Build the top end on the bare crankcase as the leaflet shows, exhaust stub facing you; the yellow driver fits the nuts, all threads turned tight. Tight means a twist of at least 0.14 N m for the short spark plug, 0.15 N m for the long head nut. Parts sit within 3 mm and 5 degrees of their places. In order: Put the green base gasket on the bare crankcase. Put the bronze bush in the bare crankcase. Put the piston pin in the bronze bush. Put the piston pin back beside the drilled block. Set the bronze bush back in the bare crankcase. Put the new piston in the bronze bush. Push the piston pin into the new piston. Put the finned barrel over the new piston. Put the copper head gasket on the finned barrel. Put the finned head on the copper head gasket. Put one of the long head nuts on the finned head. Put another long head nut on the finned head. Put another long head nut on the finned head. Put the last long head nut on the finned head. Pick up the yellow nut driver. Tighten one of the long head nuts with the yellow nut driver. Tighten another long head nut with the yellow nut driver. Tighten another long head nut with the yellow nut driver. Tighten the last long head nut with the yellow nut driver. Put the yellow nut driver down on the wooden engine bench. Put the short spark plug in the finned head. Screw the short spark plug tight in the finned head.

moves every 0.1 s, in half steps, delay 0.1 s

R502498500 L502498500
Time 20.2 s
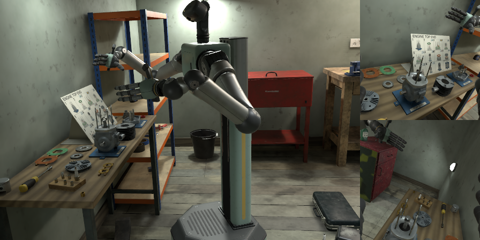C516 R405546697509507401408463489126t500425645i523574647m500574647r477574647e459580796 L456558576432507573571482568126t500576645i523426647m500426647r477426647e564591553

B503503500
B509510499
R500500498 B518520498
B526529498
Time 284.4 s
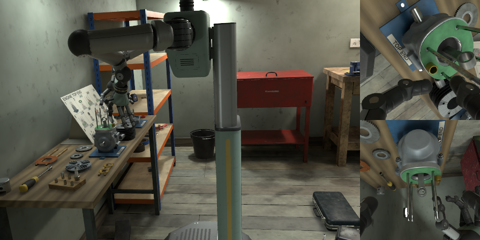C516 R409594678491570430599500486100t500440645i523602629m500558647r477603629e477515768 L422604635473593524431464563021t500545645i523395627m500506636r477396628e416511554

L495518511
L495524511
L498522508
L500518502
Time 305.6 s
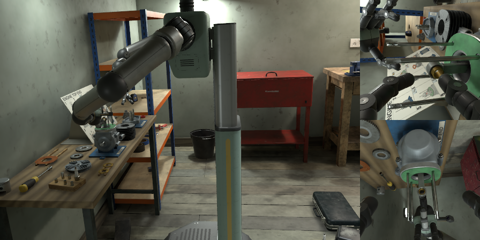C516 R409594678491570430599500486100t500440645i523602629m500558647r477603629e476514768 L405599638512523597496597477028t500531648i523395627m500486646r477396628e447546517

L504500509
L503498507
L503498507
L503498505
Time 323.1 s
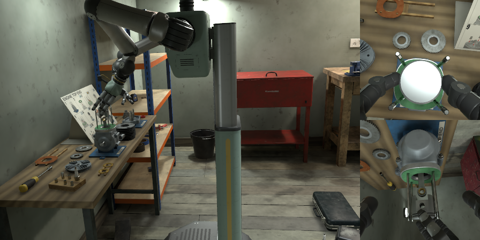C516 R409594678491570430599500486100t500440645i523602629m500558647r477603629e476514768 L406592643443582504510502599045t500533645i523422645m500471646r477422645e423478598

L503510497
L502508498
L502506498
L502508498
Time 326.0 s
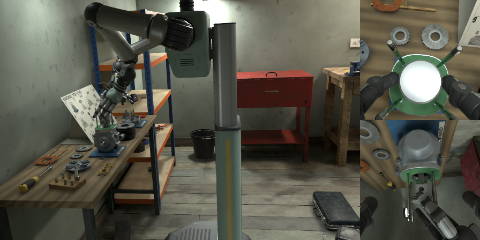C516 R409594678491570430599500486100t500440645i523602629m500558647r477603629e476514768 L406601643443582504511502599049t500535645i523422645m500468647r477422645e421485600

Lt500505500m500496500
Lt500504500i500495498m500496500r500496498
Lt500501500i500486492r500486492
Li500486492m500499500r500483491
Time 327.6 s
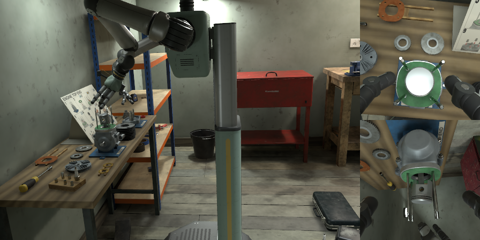C516 R409594678491570430599500486100t500440645i523602629m500558647r477603629e476514768 L406586643443582504511502599057t500538645i523398630m500464647r477397629e424474595

L497498467516474500500t500495500m500505500
L494500445525460497500t500492500m500508500
L492500433534448495500t500489500m500511500
L491500428538444496500t500488500m500511500e489502428
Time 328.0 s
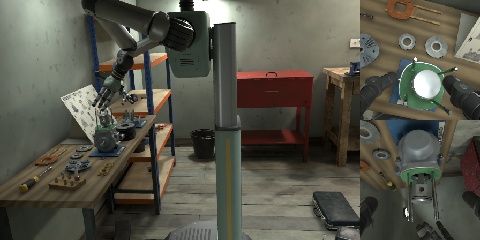C516 R409594678491570430599500486100t500440645i523602629m500558647r477603629e476514768 L405586635443582503488488598047t500534645i523398630m500469647r477397629e421475585

L491500428537444498500
L491504432536444496500t500496499i500501501m500506499r500501501
L488512434536442496500t500499500i500499500m500501500r500500499
L488522434535442498500t500496500m500503500r500500499
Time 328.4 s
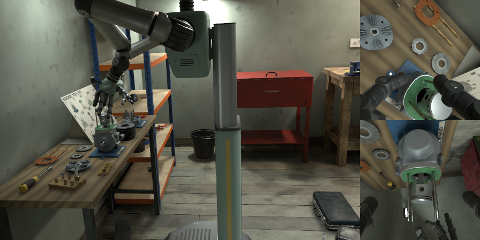C516 R409594678491570430599500486100t500440645i523602629m500558647r477603629e476514768 L403587620445583502448463577028t500524645i523398630m500479646r477398629e420477568

L486526435535442500500t500497499m500504499r500499500
L485528437535444498500t500493498i500503502m500510497r500502502e502530429
L485528437535444498500t500498500i500499499m500501500r500499500e506536419
L486530435535442500500t500498500i500498498m500502500r500500501e509560406
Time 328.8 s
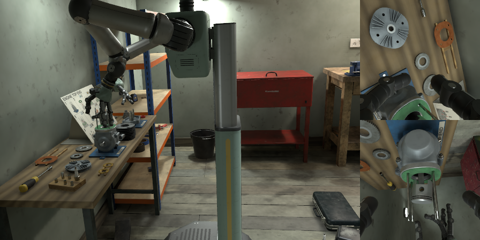C516 R409594678491570430599500486100t500440645i523602629m500558647r477603629e476514768 L399593607445584500422449535018t500520644i523401632m500485645r477398630e420484552

L486530435535442500500t500495499i500499499m500507498r500504504e518564402
L484528435535442500500t500500501i500496496m500498501r500501500e529570398
L486526435533444499500i500496496r500499499
L486528435533444499500i500496496m500494502
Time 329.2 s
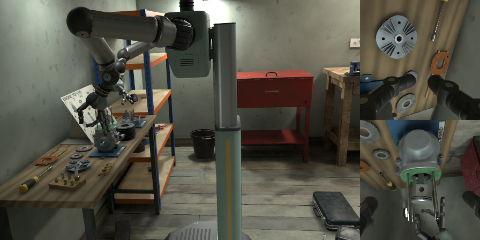C516 R409594678491570430599500486100t500440645i523602629m500558647r477603629e476514768 L396600593447584498417447484014t500518644i523401633m500486645r477400632e426498531

L485528437535442500500i500497498
L487528440534442502500t500501500r500496497
L487528440534442502500i500496496
L486532442533442501500r500498498
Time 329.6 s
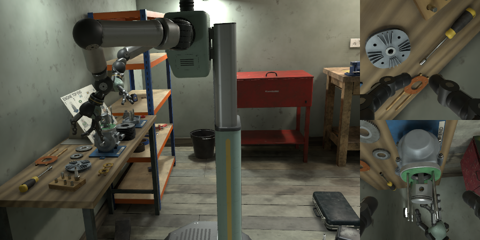C516 R409594678491570430599500486100t500440645i523602629m500558647r477603629e476514768 L392606580448585497434457438020t500520645i523400631m500482646r477398630e436506516

L486538446533442501500e533526462
L483544455534442502500e528526476
L484552462534442502500e518528482
L485556464532442503500
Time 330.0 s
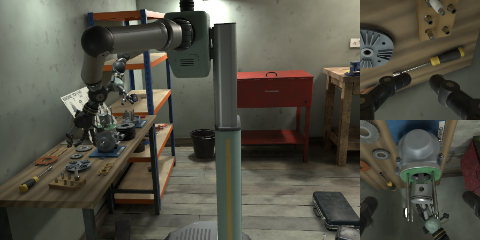C516 R409594678491571430599500486100t500440645i523602629m500558647r477603629e476514768 L389615569449586495471477407021t500520645i523397629m500482647r477397629e442512510

L485554468530444503500
L488544473526454502500
L492530482520468502500
L498514489510482502500
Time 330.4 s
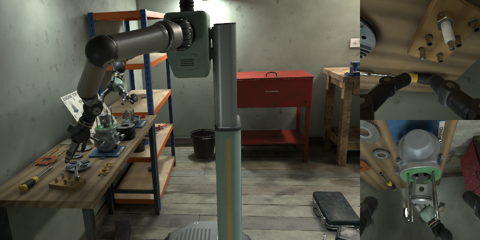C516 R409594678491571430599500486100t500440645i523602629m500558647r477603629e476514768 L385626562450587493508497400021t500520645i523397629m500482647r477397629e444518508

hold
hold
hold
hold
hold
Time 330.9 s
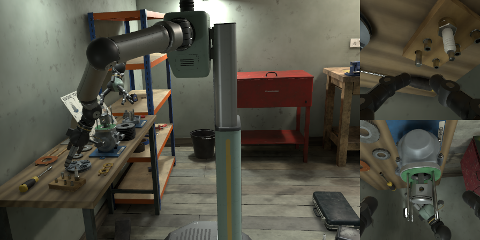C516 R409594678491570430599500486100t500440645i523602629m500558647r477603629e476514768 L385628562450586493513500401021t500520645i523397629m500482647r477397629e444518508

L502498502
L501498504
hold
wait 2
L492504498
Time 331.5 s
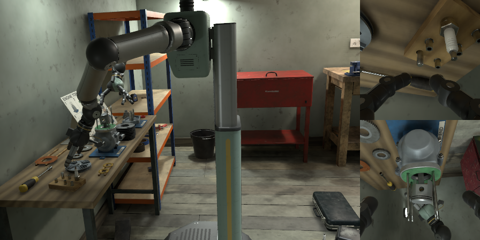C516 R409594678491570430599500486100t500440645i523602629m500558647r477603629e476514768 L385627562450586493513500401021t500520645i523397629m500482647r477397629e444518509

L482512498
L470520495
L468528497
L478532497
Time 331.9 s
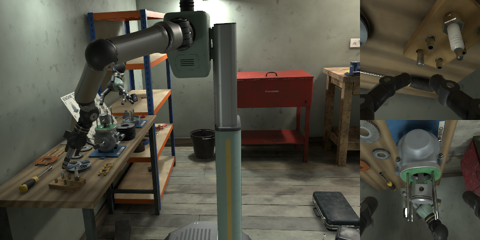C516 R409594678491571430599500486100t500440645i523602629m500558647r477603629e476514768 L380631561450586493513499401021t500520645i523397629m500482647r477397629e441520511

L492534498e483512519
L500526498
L502516500
L502508498
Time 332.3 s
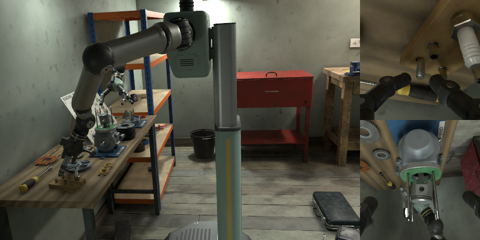C516 R409594678491571430599500486100t500440645i523602629m500558647r477603629e476514768 L378638561450586493513499401021t500520645i523397629m500482647r477397629e439523514

L502502500
hold
hold
L504498499t500498500m500502500
L507498497t500495500m500505500
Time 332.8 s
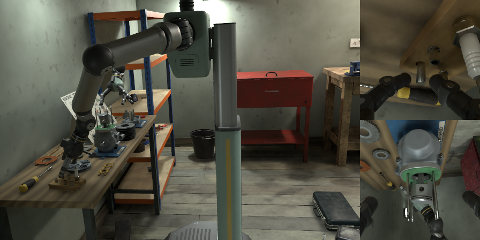C516 R409594678491570430599500486100t500440645i523602629m500558647r477603629e476514768 L378639561450586493513500401021t500520645i523397629m500482647r477397629e439523514

hold
Lt500495500m500505500
Lt500495500m500505500
Lt500495500m500505500
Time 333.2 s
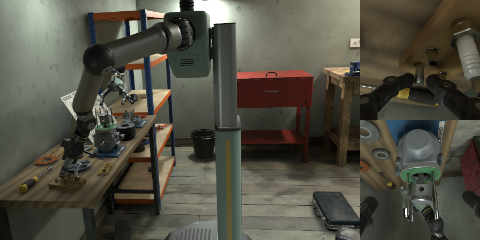C516 R409594678491571430599500486100t500440645i523602629m500558647r477603629e476514768 L378639561450586493513500401010t500515645i523397629m500487647r477397629e439523514

Lt500497500m500501500
Lt500497499i500501501m500505498r500501501
Lt500495497i500504503m500511495r500505504
Lt500492496i500506505m500514493r500506505
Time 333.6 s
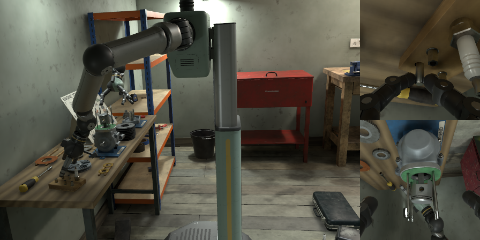C516 R409594678491570430599500486100t500440645i523602629m500558647r477603629e476514768 L378639561450586493513500401008t500513645i523398629m500488647r477398629e439523514

Li500506505r500506505
Lt500492497i500506505m500513495r500506505
Li500506505m500513495r500506505
Li500507505r500507505
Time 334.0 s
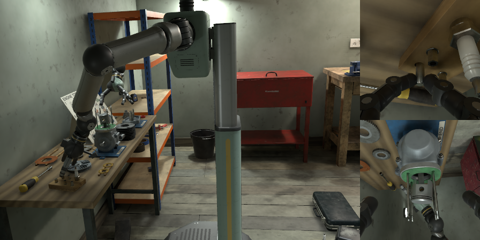C516 R409594678491570430599500486100t500440645i523602629m500558647r477603629e476514768 L378639561450586493513500401006t500513645i523405635m500489646r477405635e439523514

Li500507504r500507504
Li500507504
L502492500i500507504r500505503
L502482500i500507504r500507504
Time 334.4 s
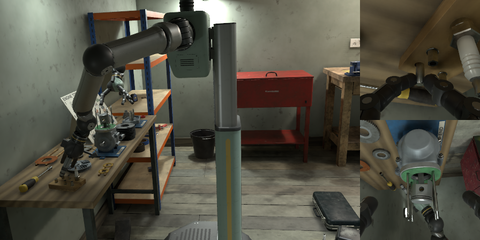C516 R409594678491570430599500486100t500440645i523602629m500558647r477603629e476514768 L378639561450586493513500401006t500513645i523413640m500489646r477413640e439523514

L502464500502500500500i500507504r500507504
L505448507508498500500i500506503
L517442535529496498500
L531446562550492497500
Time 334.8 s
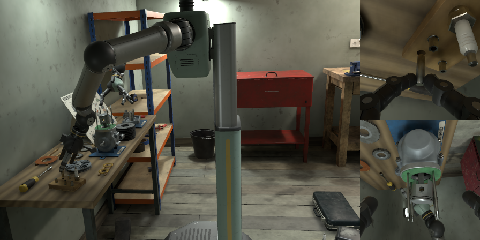C516 R409594678491570430599500487100t500440645i523602629m500558647r477603629e476514768 L379630563450587497514505401006t500513645i523421644m500489646r477419644e444519509

L536448578560490497500
L537452582564490498500e547498465
L537454582564492496500e541500472
L539454584567494492500e535508479
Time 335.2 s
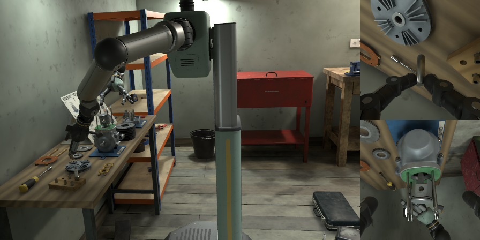C516 R409594678491570430599500486100t500440645i523602629m500558647r477603629e476514768 L386619580451581532522546414006t500513645i523422645m500489646r477420644e455518501

L539454584566496490500e526510485
L539456584565496486500
L537456584564500481500
L537456582562502479500
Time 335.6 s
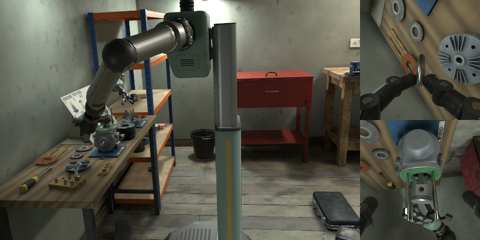C516 R409594678491571430599500486100t500440645i523602629m500558647r477603629e476514768 L394609599456563564531578446006t500513645i523422645m500489646r477420644e459521499

L539456584562504477500
L537460582561504477500
L530468566549504480500
L522476548536502487500
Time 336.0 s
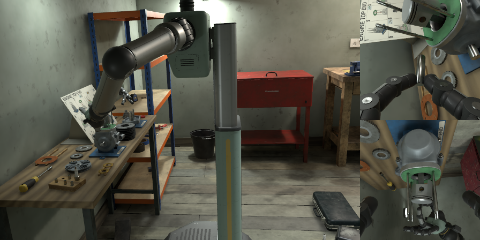C516 R409594678491571430599500486100t500440645i523602629m500558647r477603629e476514768 L402600617466535587545588483006t500513645i523422645m500489646r477420644e456528502

L513486525520502494500
hold
hold
hold
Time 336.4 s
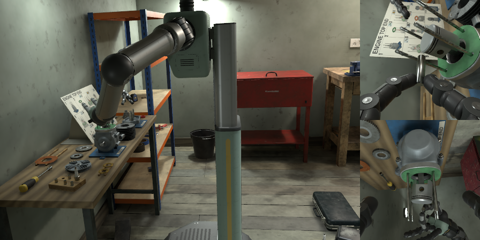C516 R409594678491571430599500486100t500440645i523602629m500558647r477603629e476514768 L404597622469525592549587493006t500513645i523422645m500489646r477420644e455531503

hold
hold
hold
L502500500
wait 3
L504522509502498492500e484512515
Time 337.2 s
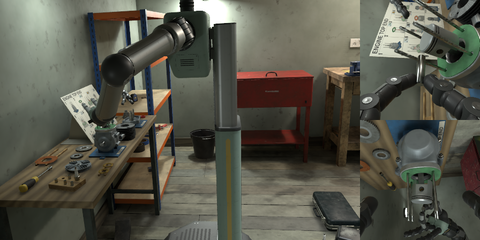C516 R409594678491571430599500486100t500440645i523602629m500558647r477603629e476514768 L404597622469525592548587493006t500513645i523422645m500489646r477420644e455531503

L506542520505496487500e475528527
L507542524505498489500e477532528
L505530522504498493500e483526523
L503514513
